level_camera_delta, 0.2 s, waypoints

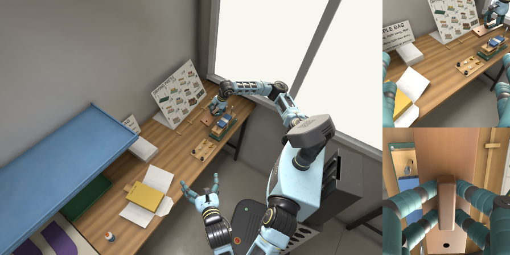R 133 1036 943, -19 97 13, -76 -23 61, 11, tips 19 -13 130, 19 14 131, -19 14 131, -19 -14 130. L 22 828 382, -23 32 92, 97 1 23, 112, tips 19 66 131, 19 -66 131, -19 -66 131, -19 66 131. Base. Camera 1231, -1 78 62, 100 1 0

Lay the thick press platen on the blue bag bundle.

R550490519490499482489t500521491i500470482m500471483r500529484 L500500500500500500500 B500500500
